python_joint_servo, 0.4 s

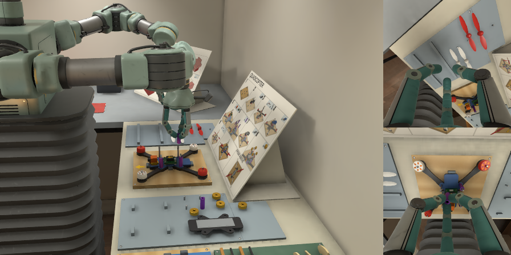R joints 93 11 -97 95 -118 101 -8, 468 18 109, 0 0 -100, -49 -87 1, 7, tips 0 -11 146, 11 5 146, -10 5 146. L joints 105 57 -108 113 -115 98 22, 448 305 130, 0 0 -100, 100 -5 0, 25, tips 0 21 147, 18 -10 147, -18 -10 146. Torso joints 361. Base. Camera 364 -1097 572, 12 92 -37, 99 -12 2
right.servo_j([1.630, 0.186, -1.686, 1.654, -2.068, 1.764, -0.147])
right.gripper.move(0.007)
right.move_thumb(0.000, -0.011, 0.146)
right.move_index(0.011, 0.005, 0.146)
right.move_middle(-0.010, 0.005, 0.146)
left.servo_j([1.831, 0.999, -1.890, 1.975, -2.011, 1.710, 0.379])
left.gripper.move(0.025)
left.move_thumb(0.000, 0.021, 0.147)
left.move_index(0.018, -0.010, 0.147)
left.move_middle(-0.018, -0.010, 0.146)
torso.move(0.361)
base.move(0.000, 0.000, 0.000)

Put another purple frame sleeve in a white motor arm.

right.servo_j([1.608, 0.140, -1.690, 1.615, -2.079, 1.748, -0.130])
right.gripper.move(0.000)
right.move_thumb(0.000, -0.002, 0.141)
right.move_index(-0.003, -0.002, 0.138)
right.move_middle(0.004, -0.002, 0.138)
left.servo_j([1.831, 0.998, -1.889, 1.976, -2.010, 1.710, 0.380])
left.gripper.move(0.026)
left.move_index(0.018, -0.010, 0.146)
